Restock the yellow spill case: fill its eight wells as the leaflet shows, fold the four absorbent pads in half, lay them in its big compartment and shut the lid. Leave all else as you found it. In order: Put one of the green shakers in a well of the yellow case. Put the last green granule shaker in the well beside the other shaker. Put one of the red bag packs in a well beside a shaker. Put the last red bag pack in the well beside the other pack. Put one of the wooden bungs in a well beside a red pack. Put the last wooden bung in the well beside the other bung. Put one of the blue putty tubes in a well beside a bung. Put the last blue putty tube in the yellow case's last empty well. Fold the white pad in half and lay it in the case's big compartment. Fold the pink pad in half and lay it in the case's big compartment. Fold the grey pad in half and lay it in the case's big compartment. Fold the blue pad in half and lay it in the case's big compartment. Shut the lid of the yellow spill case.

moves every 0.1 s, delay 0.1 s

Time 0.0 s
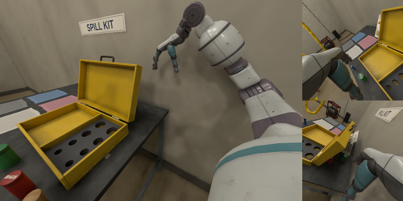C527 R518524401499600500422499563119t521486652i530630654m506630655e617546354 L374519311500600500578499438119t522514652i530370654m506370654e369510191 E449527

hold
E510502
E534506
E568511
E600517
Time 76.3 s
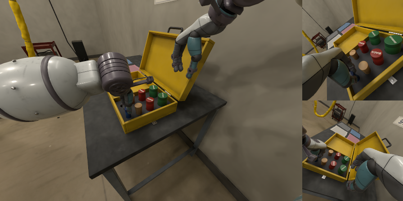C538 R530536345500600500461500592049t522523653i530592654m506593655e649481281 L472585343502600497536496407013t523461653i531431654m506425654e374540274 E478538

hold
hold
hold
hold
Lt501485496i499508497m501507497
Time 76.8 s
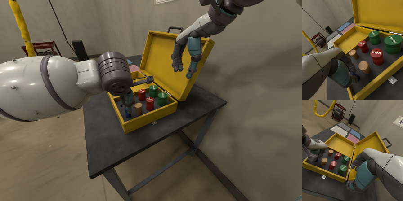C538 R530536345500600500461500592049t522523653i530592654m506593655e649481281 L472585343502600497536496407013t523462653i531430654m506425654e374540274 E478538

Lt500494499i499503499m500503499
Lt500501500i500499500m500499500
hold
Lt500501500m500499500
Li500499500
Lt500502500i500498500m500498500
Lt500506500i500492500m500494500
Lt500510499i499483499m500489499
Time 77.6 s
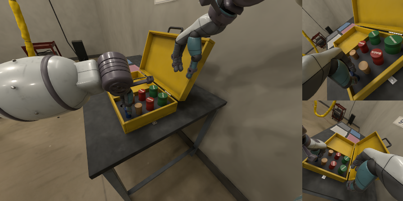C538 R530536345500600500461500592049t522523653i530592654m506593655e649481281 L472585343502600497536496407019t522465653i531428655m506422655e374540274 E478538

Lt499509500i499485500
Lt499504500m500495500
hold
Lt500499500
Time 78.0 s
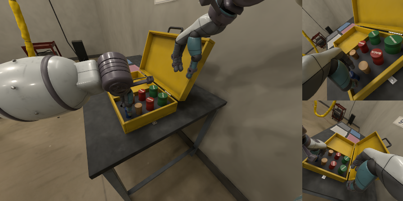C538 R530536345500600500461500592049t522523653i530592654m506593655e649481281 L472585343502600497536496407041t521473653i530412654m505412654e374540274 E478538

Lt500499500
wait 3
L500497500
L500494500
L500489500
L500484500
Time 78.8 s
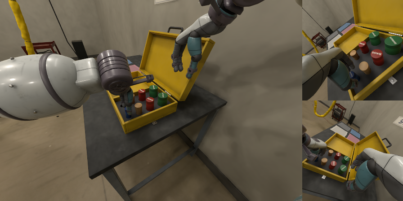C538 R530536345500600500461500592049t522523653i530592654m506593655e649481281 L472584343502600497536496407040t522472653i530412654m505412654e374540274 E478538

L500479499
L500476499
L498473498e498482498
L496470496500501500500
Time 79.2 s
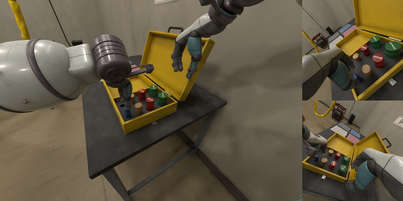C538 R530536345500600500461500592049t522523653i530592654m506593655e649481281 L472575343503600497536496407040t522472653i530412654m505412654e374536275 E478538

L488472488500502500500
L479478480500503500500
L471481475501504500500
L470482474501504500500e471494465
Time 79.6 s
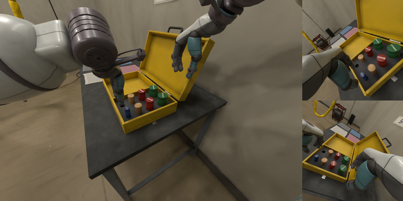C538 R530536345500600500461500592049t522523653i530592654m506593655e649481281 L465564337502600497533497405040t522472653i530412654m506412654e370530269 E478538

L470482473500504500500e472493463
L470482473500504501500e474493462
L470483473500504501500e475496461
L470483473500504501500e478496461
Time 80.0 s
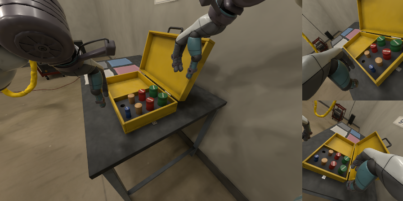C538 R530536345500600500461500592049t522523653i530592654m506593655e649482281 L453557326502600499527499404040t522472653i530412654m506412654e358528254 E478538

L470483473500504500500e478495457
L470482473500504500500e479495455
L470483473499505500500
L470482473500505501500
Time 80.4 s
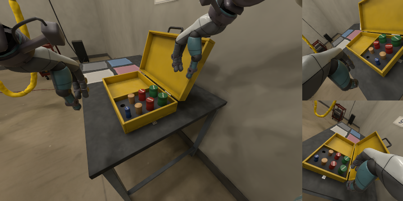C538 R530536345500600500461500592049t522523653i530592654m506593655e650481281 L440549314501600500521500402040t522472653i530412654m506412654e349526236 E478538

L470482474500504501500
L470483474500504500500
L475486478500503500500
L482490484500502500500
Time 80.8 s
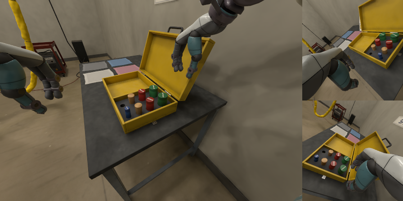C538 R530536345500600500461500592049t522523653i530592654m506593655e650482281 L428542303501600501514501401040t522472653i530412654m506412654e343526217 E478538

L491495492
L497498498
hold
hold
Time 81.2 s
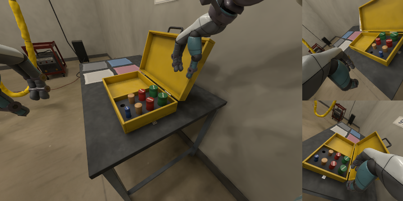C538 R530536345500600500461500592049t522523653i530592654m506593655e649481281 L425540300501600501513501401040t522472653i530412654m506412654e341527209 E478538

hold
B500501500
B501503499
B502506498
B503510498
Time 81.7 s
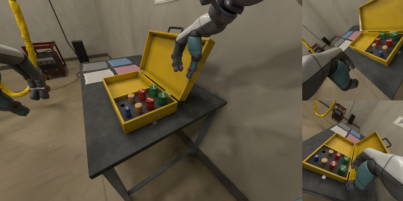C538 R530536345500600500461500592049t522523653i530592654m506593655e649481281 L425540300500600501513500401040t522472653i530412654m506412654e341527209 E478538

B504513498
B505516497
B506518496
B507521495
